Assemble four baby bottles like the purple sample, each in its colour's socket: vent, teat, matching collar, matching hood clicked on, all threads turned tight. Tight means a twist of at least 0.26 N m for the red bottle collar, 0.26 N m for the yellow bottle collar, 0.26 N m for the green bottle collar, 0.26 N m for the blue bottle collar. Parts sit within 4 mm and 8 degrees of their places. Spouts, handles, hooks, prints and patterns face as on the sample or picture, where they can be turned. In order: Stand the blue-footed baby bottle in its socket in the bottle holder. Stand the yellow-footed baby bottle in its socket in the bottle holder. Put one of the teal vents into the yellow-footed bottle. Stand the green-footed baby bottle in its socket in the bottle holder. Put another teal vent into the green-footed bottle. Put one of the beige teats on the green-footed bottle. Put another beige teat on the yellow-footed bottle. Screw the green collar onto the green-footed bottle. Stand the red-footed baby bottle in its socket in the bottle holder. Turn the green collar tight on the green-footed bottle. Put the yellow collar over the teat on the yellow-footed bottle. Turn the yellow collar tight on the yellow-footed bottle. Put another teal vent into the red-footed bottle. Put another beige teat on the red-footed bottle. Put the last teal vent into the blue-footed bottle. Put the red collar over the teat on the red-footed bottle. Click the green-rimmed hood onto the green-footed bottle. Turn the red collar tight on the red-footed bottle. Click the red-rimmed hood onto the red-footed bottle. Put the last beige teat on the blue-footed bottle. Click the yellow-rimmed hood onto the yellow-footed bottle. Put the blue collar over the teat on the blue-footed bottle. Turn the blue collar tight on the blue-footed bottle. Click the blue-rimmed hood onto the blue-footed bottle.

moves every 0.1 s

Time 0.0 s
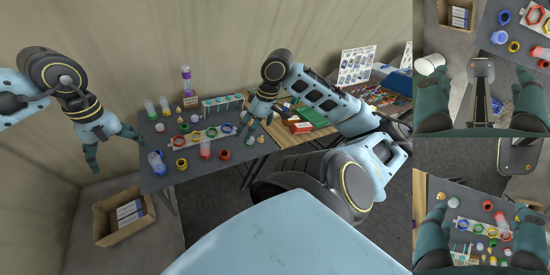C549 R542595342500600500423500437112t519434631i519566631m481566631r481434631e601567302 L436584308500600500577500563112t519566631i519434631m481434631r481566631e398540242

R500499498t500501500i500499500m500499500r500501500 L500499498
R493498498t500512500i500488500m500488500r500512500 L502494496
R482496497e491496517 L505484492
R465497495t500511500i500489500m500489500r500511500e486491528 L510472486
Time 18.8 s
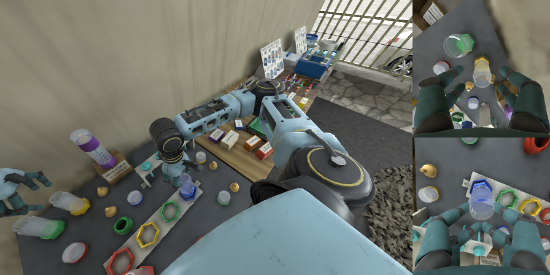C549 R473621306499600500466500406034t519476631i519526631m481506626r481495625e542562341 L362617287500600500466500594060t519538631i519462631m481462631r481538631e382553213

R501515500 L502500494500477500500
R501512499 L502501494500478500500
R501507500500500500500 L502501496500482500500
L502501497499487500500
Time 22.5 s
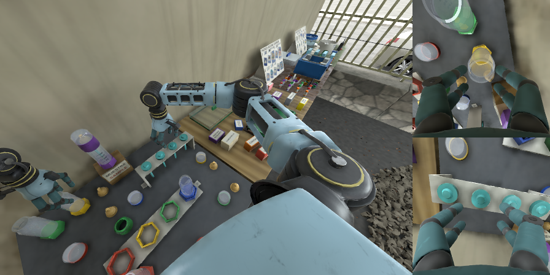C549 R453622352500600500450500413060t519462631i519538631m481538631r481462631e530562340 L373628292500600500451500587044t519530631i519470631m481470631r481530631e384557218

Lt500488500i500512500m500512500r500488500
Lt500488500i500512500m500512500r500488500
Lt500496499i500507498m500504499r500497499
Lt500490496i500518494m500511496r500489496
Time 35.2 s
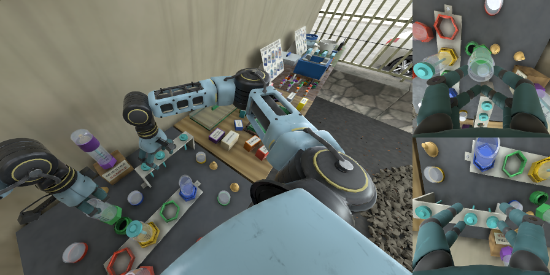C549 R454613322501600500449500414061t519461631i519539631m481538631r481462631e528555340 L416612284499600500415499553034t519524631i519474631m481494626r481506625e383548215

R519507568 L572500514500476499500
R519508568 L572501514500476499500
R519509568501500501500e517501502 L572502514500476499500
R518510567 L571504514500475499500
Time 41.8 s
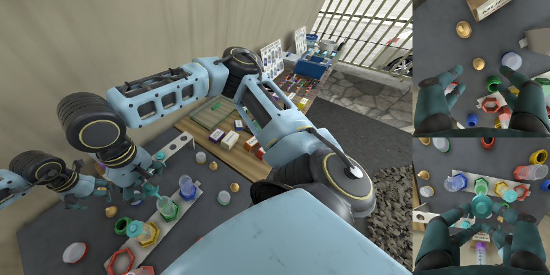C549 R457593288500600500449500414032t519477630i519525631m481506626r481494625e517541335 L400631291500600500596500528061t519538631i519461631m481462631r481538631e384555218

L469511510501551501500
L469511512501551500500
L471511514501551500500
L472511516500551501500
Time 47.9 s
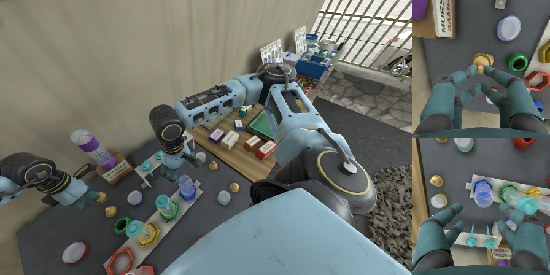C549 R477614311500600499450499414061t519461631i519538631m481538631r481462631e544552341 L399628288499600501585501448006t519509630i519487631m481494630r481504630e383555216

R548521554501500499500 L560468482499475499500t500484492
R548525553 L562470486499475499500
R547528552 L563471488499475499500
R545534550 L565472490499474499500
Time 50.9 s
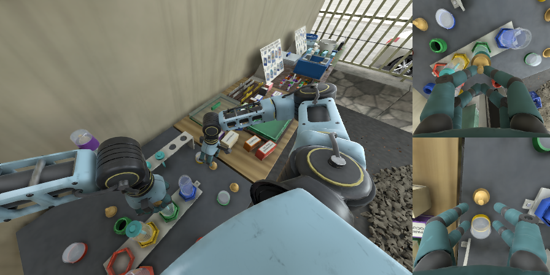C549 R502646341500600500450500414039t519473631i519528631m481528631r481472631e572561333 L462610281500600501593499538006t519509630i519487631m481494630r481504630e398542242

R500519499t500504499i500495499m500495499r500505499 L500513499
R500513498t500509497i500486496m500487496r500514496 L500509499
Rt500502499i500497499m500497499r500503499
Rt500508498i500489497m500489497r500511497
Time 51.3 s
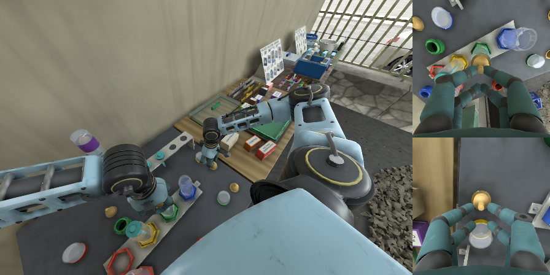C549 R502651341500600500450500414019t519482629i519517629m481517629r481484629e571563334 L462613281501600502593499538006t519509630i519488631m481494630r481504630e398544242

R500500499t500500502i500502502m500501502r500498502 L500501498
Rt500503500i500494499m500495499r500506499
Rt500497502i500503502m500503502r500497502
Ri500503501m500503501r500496501
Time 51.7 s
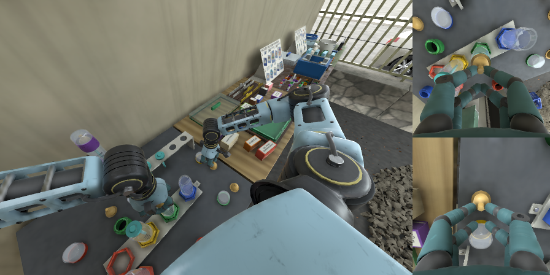C549 R502651341500600500450500414014t519484630i519514630m481514629r481486630e571563334 L462614281501600502593499538006t519509630i519488631m481494630r481504630e398544242

Rt500503501i500499502m500499502r500501502 Lt500492497i500514494m500512494r500488494
Rt500505500i500497501r500503501 L500502499t500499500i500500501m500501500r500501500
Rt500506500 Lt500502500i500498500m500498500r500502500
Rt500506500i500495500m500495500r500505500 Lt500504500i500496500m500496500r500504500
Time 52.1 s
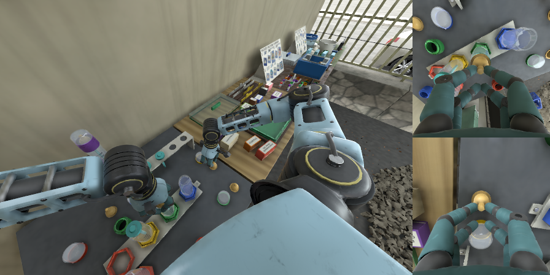C549 R502651341500600500450500414011t519487631i519514631m481514631r481487631e571563334 L463614282500600502593499538009t519511631i519486631m481493631r481507631e398544242

R500498499t500503500i500495500m500495500r500505500 L499500499t500511500i500490500m500488500r500513500
R500495499t500500499i500499500m500495500r500505500 L499496498t500521499i500479499m500480500r500521500
R500486498t500499499m500495500r500505500 L500487498t500515500
R499475498m500495500r500505500 L500473498t500508500i500492500m500488500r500512500
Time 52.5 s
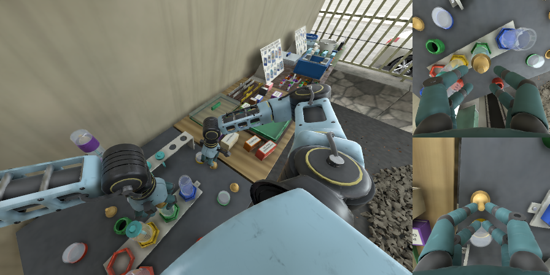C549 R502649341500600500450500414010t519487631i519514632m481508631r481493631e571562333 L462612281501600502593499538045t519529631i519468631m481475631r481525631e398543242

R497461495t500504499i500493497m500496498r500504498 L493464502i500501500r500506500
R492448490t500511496i500483493m500487493r500513493 L478462507
R486440483t500516492i500475487m500479487r500521487 L463466513
R479438475t500517492i500473486m500478486r500523486 L450472517
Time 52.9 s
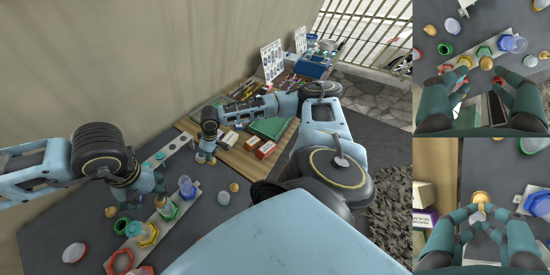C549 R499633338500600500449500414006t519489630i519512631m481506630r481495630e573559332 L455601284501600502593499538043t519530631i519471631m481471631r481529631e395540238

R473441468i500474486e483484509 L444478520499500501500e490499483
R468445462 L441483521e488499480
R465451458499500500500 L440486522e490499482
R462456454 L439489522e491500484
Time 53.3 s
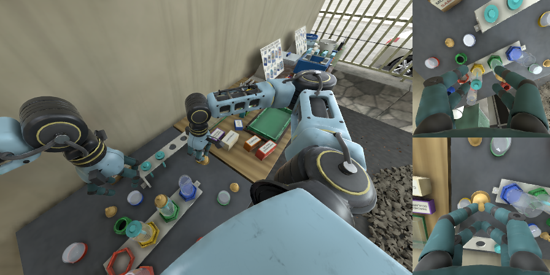C549 R490616327500600500449500414006t519489630i519511631m481505630r481495630e567554336 L437595291501600501593499538043t519530631i519471631m481471631r481529631e391539231

R460462451 L441492521
R457466449 L446496519500500501500
R456471447 L456501515
R455475445 L469505510
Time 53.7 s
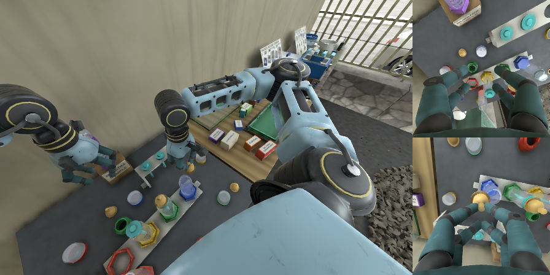C549 R477605312500600500449501414006t519489630i519511631m481505630r481495630e550549340 L421594298500600500593499538043t519530631i519471631m481471631r481529631e389540228

R454479444e428482498 L482506505500500501500
R454482443 L492505502
R453485443
R453489442
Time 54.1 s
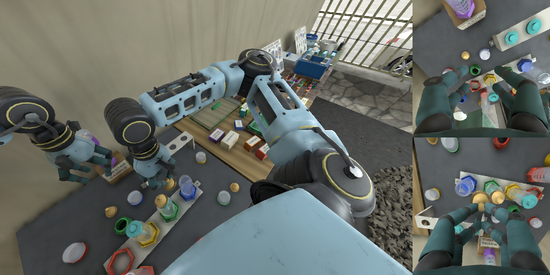C549 R462600295501600500450501414006t519489630i519511631m481505630r481495630e527543339 L418595299500600500593500538043t519530631i519471631m481471631r481529631e389541228

R452493442
R452498442
R455504445e439498466
R460511450 L501499499
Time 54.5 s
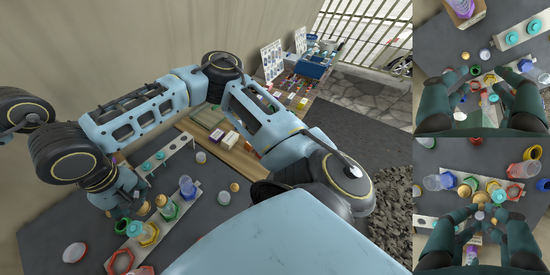C549 R448600277501600500450501414006t519489630i519511631m481505630r481495630e506542330 L418596299500600500593500538043t519530631i519471631m481471631r481529631e389541228

R469515461
R480517474
R490514485
R496509493
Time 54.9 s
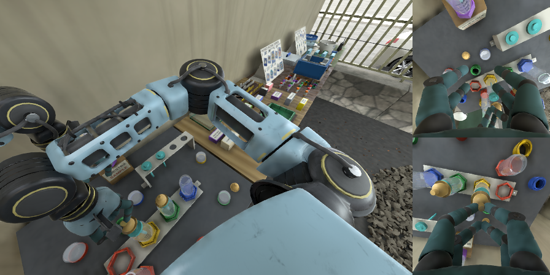C549 R441605269501600500450500414006t519489630i519511631m481505630r481495630e495544323 L418596299500600500593500538043t519530631i519471631m481471631r481529631e389541228

hold
hold
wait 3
R502500500 L502499500
hold
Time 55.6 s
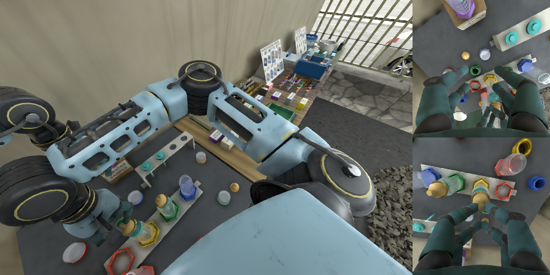C549 R441605269500600500450500414006t519489630i519511631m481505630r481495630e495544322 L418596299500600500593500538043t519530631i519471631m481471631r481529631e389541228

hold
R502500500 L502499500
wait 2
R502509500500500502500
R502518500499500503500
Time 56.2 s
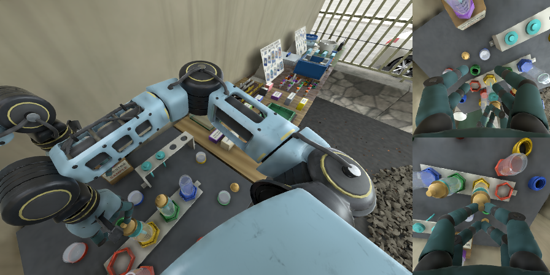C549 R441606269499600500450499414006t519489630i519511631m481505630r481495630e495544323 L418595299500600500593500538043t519530631i519471631m481471631r481529631e389541228

R502522501
R502519501
R501513500
R501509499
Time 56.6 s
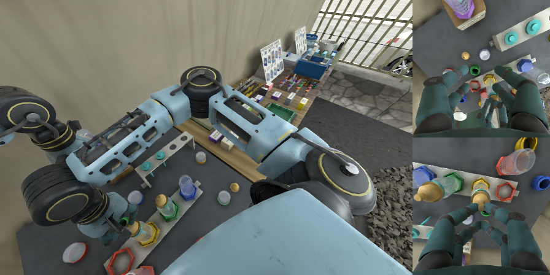C549 R441612269498600499450498414006t519489630i519511631m481505630r481495630e496548324 L418595299500600500593500538043t519530631i519471631m481471631r481529631e389541228

hold
hold
hold
hold
R501502500t500508497i500486494m500489494r500511494
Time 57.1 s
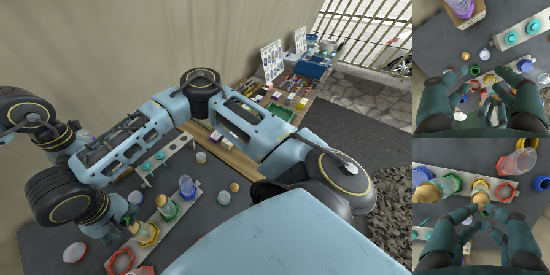C549 R441613269498600499450498414006t519489630i519511631m481505630r481495630e495548324 L418595299500600500593500538043t519530631i519471631m481471631r481529631e389541228

Rt500499500i500499500m500501500r500501500
Rt500498500i500502500m500502500r500498500
Rt500496500i500504500m500504500r500496500
R501498500t500490500i500510500m500512500r500486500
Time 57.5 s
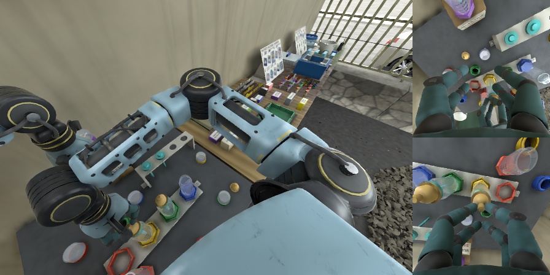C549 R441614269498600499450498414010t519487631i519513631m481508630r481493631e495549324 L418595299500600500593500538043t519530631i519471631m481471631r481529631e389541228

R501492499t500481500i500519499m500519500r500479500
R502479499t500487501i500514500m500518501
R503467500t500493500r500488500e504482500
R510461505i500502500
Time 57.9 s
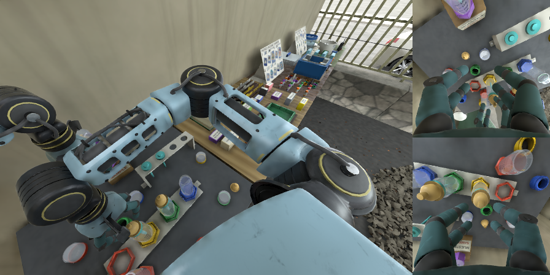C549 R441610269498600499450498414041t519471631i519528631m481525631r481475631e496546324 L418595299500600500593500538043t519530631i519471631m481471631r481529631e389541228

R519461512
R529466518500500499500
R536472523501500498500
R538479524
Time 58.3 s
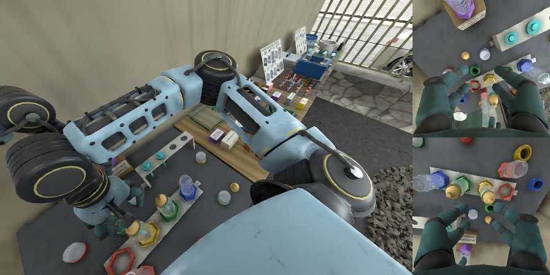C549 R447599273497600499450498414042t519471631i519529631m481529631r481472631e504541328 L418595299500600500593500538043t519530631i519471631m481471631r481529631e389541228

R535487522501500498500
R527495516
R518502511
R510504505
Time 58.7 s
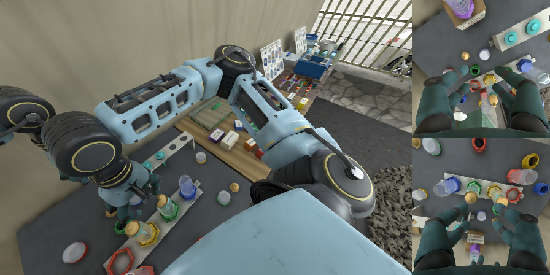C549 R457595280499600500450499414042t519471631i519529631m481529631r481472631e512540333 L418595299500600500593500538043t519530631i519471631m481471631r481529631e389541228

hold
hold
hold
hold
B499500503
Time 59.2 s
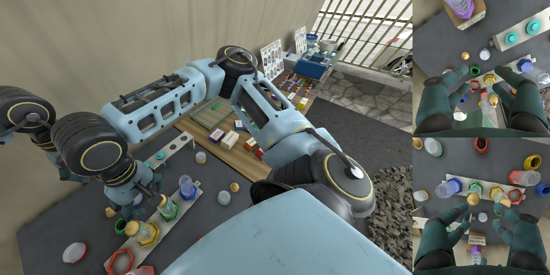C549 R458595281499600500450499414042t519471631i519529631m481529631r481472631e513541334 L418595299500600500593500538043t519530631i519471631m481471631r481529631e389541228

B497499513
B494498528
B492496543
B489495556
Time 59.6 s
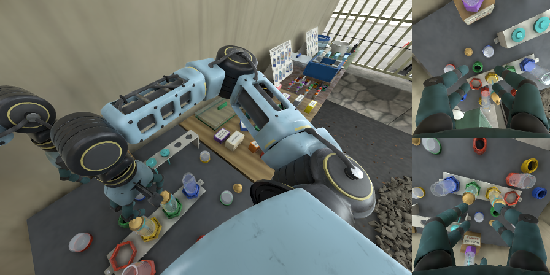C549 R458596280499600500449499414042t519471631i519529631m481529631r481472631e513540333 L418595299500600500593500538043t519530631i519471631m481471631r481529631e389541227

B487494565
B485494572
B485494575
B485494576
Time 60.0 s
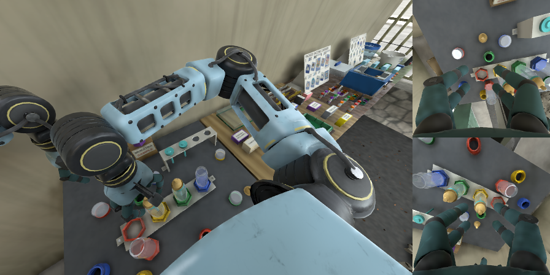C549 R458595280499600500449499414042t519471631i519529631m481529631r481472631e513541334 L418595299500600500593500538043t519530631i519471631m481471631r481529631e389541228

B486494572
B487494566
B489495556
B491496544
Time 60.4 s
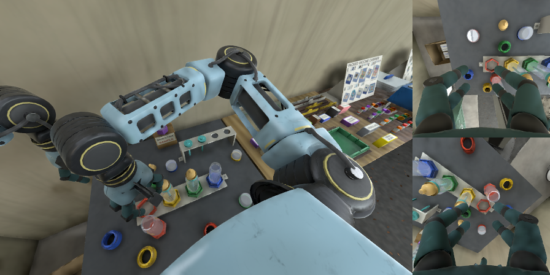C549 R458595281500600500449500414042t519471631i519529631m481529631r481472631e512541334 L418595299500600500593500538043t519530631i519471631m481471631r481529631e390541226

B494497530
B497499516
hold
hold
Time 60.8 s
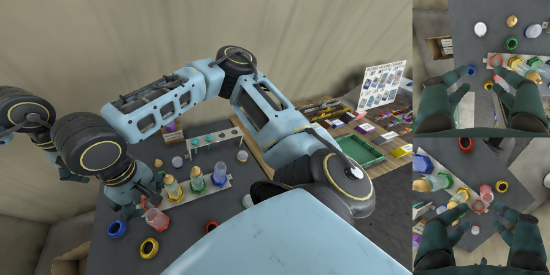C549 R458596281499600500449500414042t519471631i519529631m481529631r481472631e513541334 L418595299500600500593500538043t519530631i519471631m481471631r481529631e389541228

hold
hold
hold
R499501509500495500500t500492500i500509500m500509500r500491500 Lt500508500i500491500m500491500r500509500
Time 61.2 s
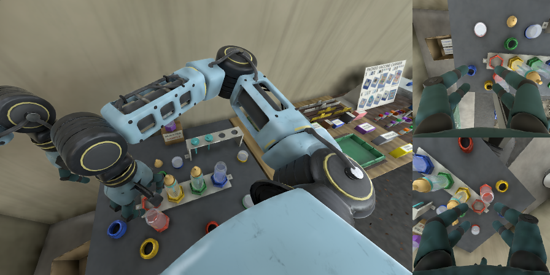C549 R458595281499600500449499414042t519471631i519529631m481529631r481472631e513541334 L418595299500600500593500538043t519530631i519471631m481471631r481529631e389541228

R495504520500489500500t500491500m500510500r500490500 Lt500509500m500490500r500510500
R491513534500483500500 Lr500508500
R488523543501480500500 Lm500496500
R487533548501479500500
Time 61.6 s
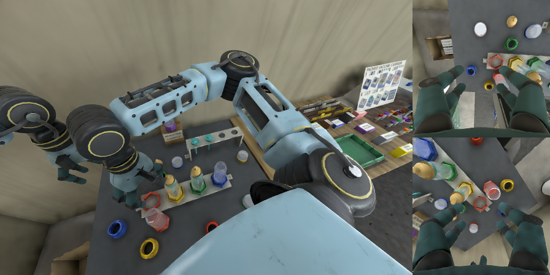C549 R456599289500600499463499407059t519462631i519537631m481538631r481463631e516544336 L418595299500600500593500538059t519538631i519463631m481462631r481537631e389541228

R487539549501478500500
R488543547501478500500
R488545545501478501500e507522504 L502499498
R489548543501478501500e503521502 L510499493500497500500
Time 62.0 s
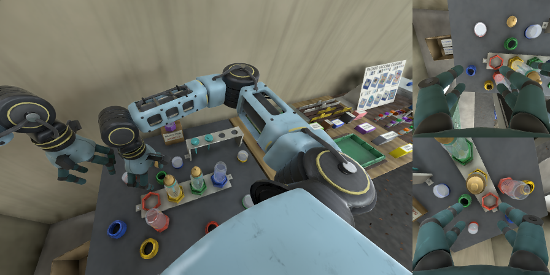C549 R451612304500600499486499401059t519462631i519538631m481538631r481462631e520552338 L418595299500600500593500538060t519538631i519462631m481462631r481538631e389541228

R490551540501478501500e501520501 L520500487500494500500
R491554536501478501500 L534507478500491500500
R492555532501477501500 L545515472500489500500
R493553525501477501500 L551523468500488500500
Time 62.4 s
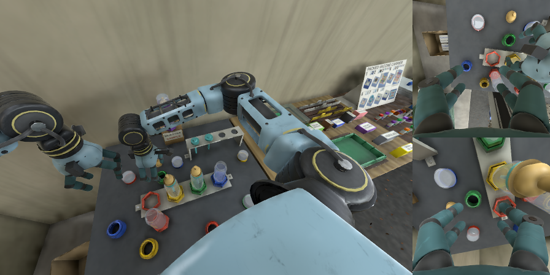C549 R448627316500600499510499401059t519462631i519538631m481538631r481462631e520558338 L426596294499600501589500545060t519538631i519462631m481462631r481538631e389540227

R495549518501478500500 L553528467500488499500e502503507
R498539510501482500500 L552532466500488499500
R499528505501487501500 L551534467499488499500
R500516501501493501500 L546535470499488499500
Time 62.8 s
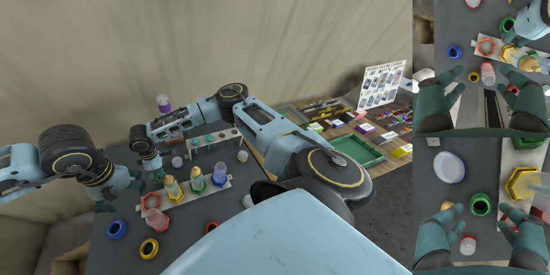C549 R447642321501600499531499405059t519462631i519538631m481538631r481462631e518565337 L443607284499600501583500556060t519538631i519462631m481462631r481538631e390542230

L540533474499488499500
L529527481500490499500
L518520488500493499500
L509512493
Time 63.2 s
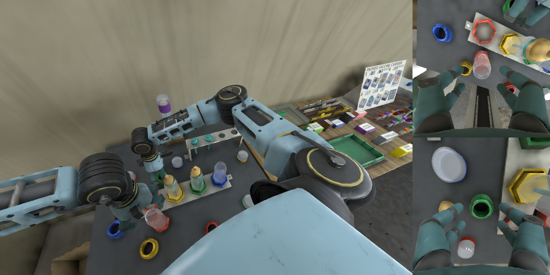C549 R446644321500600500533500406059t519462631i519538631m481538631r481462631e518565337 L453616277500600500575500566060t519538631i519462631m481462631r481538631e392546234

L504506497
L502502498500499500500
hold
hold
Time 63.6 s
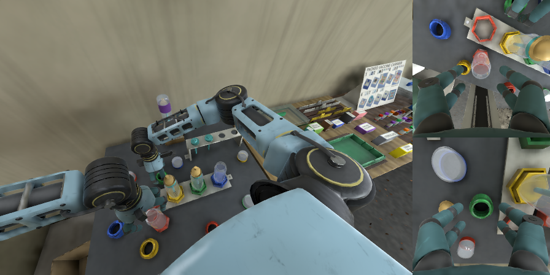C549 R446644321500600500533500406059t519462631i519538631m481538631r481462631e518565337 L454618277500600500574500567060t519538631i519462631m481462631r481538631e392546235

hold
R501512499t500505500i500495500m500495500r500505500
R500523499
R500530499t500505500i500495500m500495500r500505500
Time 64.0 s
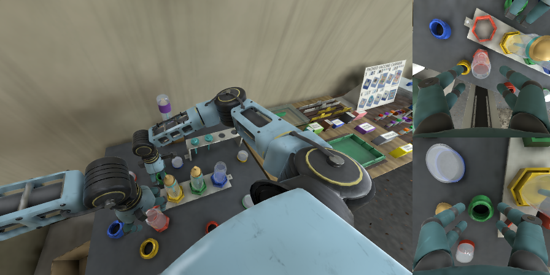C549 R446648321500600500533500406052t519466631i519534631m481535631r481465631e517567336 L454618277500600500574500567060t519538631i519462631m481462631r481538631e392546235

R500527499i500496499m500496499r500504500
R501521499t500508499i500487498m500487498r500513498
R501513499t500503500i500495500m500495500r500505500
R501507499t500499501i500502501m500502501r500498501
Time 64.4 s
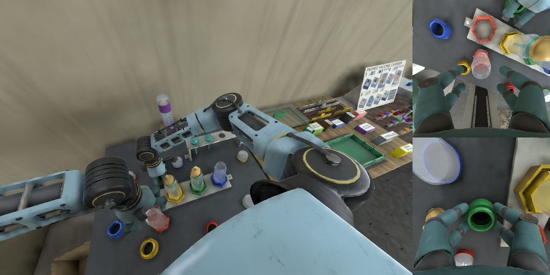C549 R446654321500600500533500406039t519471630i519527630m481528630r481472630e516571335 L454618277500600500574500567060t519538631i519462631m481462631r481538631e392546235

Rt500496501i500506501r500495501
Ri500505500
Ri500502500m500502500
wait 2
Rt500511500i500489500m500489500r500511500 L507510492t500495500i500505500m500505500r500495500
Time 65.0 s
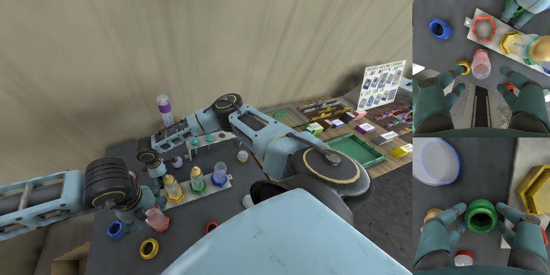C549 R446655321500600500533500406048t519468631i519532631m481532631r481468631e516571335 L454618277500600500574500567060t519538631i519462631m481462631r481538631e392546235

Rt500505499i500493499m500493499r500507499 L512520486
Rt500504500i500496500m500496500r500504500 L512526486t500495500
Rt500504499i500494499m500494499r500505499 L508524491t500495499i500507499m500507499r500493499
R500496499t500512497i500484496m500484496r500515496 L504519496t500499500i500501500m500501500r500499500
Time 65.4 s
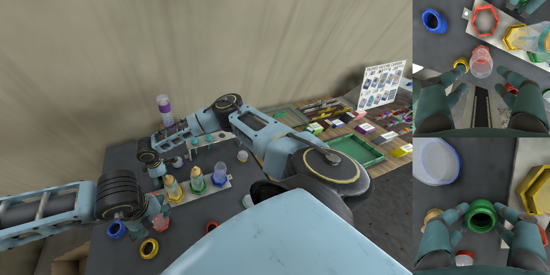C549 R446655321500600500533500406039t519473631i519528631m481528631r481472631e516571335 L457624273500600500574500567049t519533631i519467631m481467631r481533631e393550237

R500491499500499500500t500518494i500475491m500475491r500525491 L501513498
R501481499500495500500t500519494i500473490m500473490r500527491 L500507499
R501470499500490500500 L501503499m500499500
R503455499500485500500t500517495r500525491e507476507 L501501499
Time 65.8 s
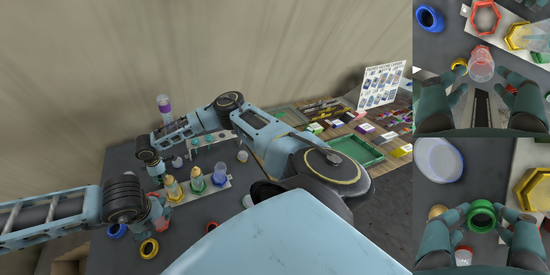C549 R446651321500600500537500407035t519475630i519526631m481526631r481475631e517569336 L457628273500600500574500567049t519533631i519468631m481468631r481532631e393551238

R505444498500482500500e510470508
R508436497500481500500
R512434496500481499500
R517433495500481499500
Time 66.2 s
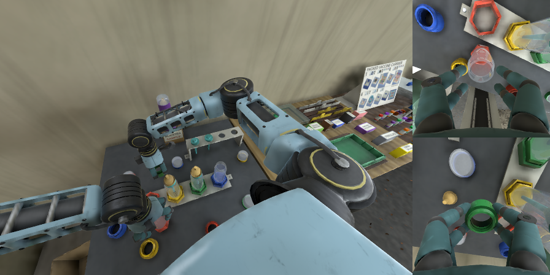C549 R448632321499600500555501416034t519475630i519526631m481526631r481475631e521559338 L457628273500600500574500567049t519533631i519467631m481467631r481532631e393551238

R523435494500480499500
R530438492500480499500
R537443490500480499500e533473504
R544450488500481499500
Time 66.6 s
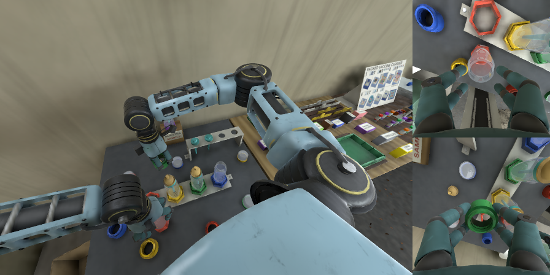C549 R456612319499600500571501430034t519475630i519526631m481526631r481475631e530551340 L457628273500600500574500567049t519533631i519467631m481467631r481532631e393551238

R551457487500481499500
R558469485500480499500
R562480484500480499500
R560494485500480499500
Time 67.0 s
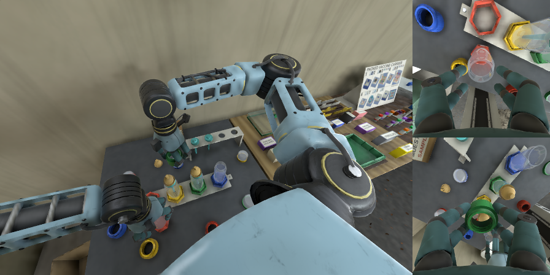C549 R473601315499600501585501447034t519475630i519526631m481526631r481475631e545547340 L457628273500600500574500567049t519533631i519467631m481467631r481532631e393551238

R553504486499481499500
R539510489499484499500
R525512492499489499500
R512509495500493499500
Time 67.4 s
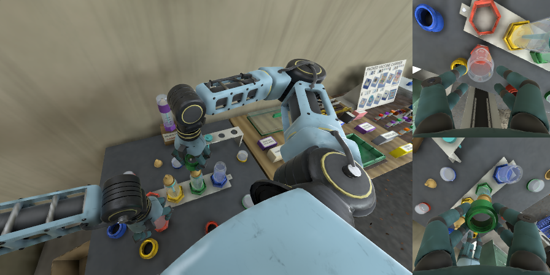C549 R487603311499600500593501463034t519475630i519526631m481526631r481475631e559549338 L457628273500600500574500567049t519533631i519467631m481467631r481532631e393551238

R505505497500497499500
hold
R501500499500500499500
hold
hold
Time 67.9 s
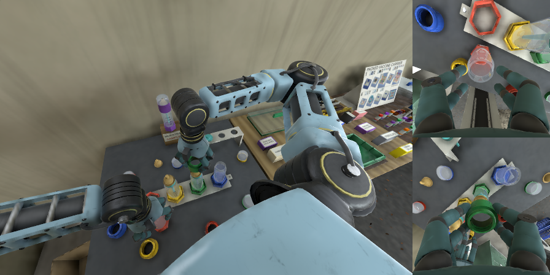C549 R488604311500600500594500465034t519475630i519526631m481526631r481475631e560550338 L457628273500600500574500567049t519533631i519467631m481467631r481532631e393551238

hold
hold
R499500498 L499500498
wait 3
R499499499
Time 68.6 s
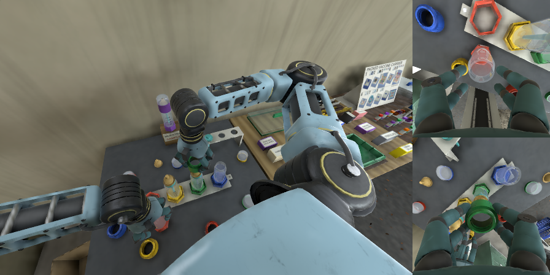C549 R488604311500600500594500465034t519475630i519526631m481526631r481475631e559550338 L457628273500600500574500567049t519533631i519467631m481467631r481532631e393551237

Rt499516495i501473490m501473490r501525491
hold
R500506499 Lt500488500i500512500m500512500r500488500
R500518499
R500530499e498509501 Lt500488500i500512500m500512500r500488500
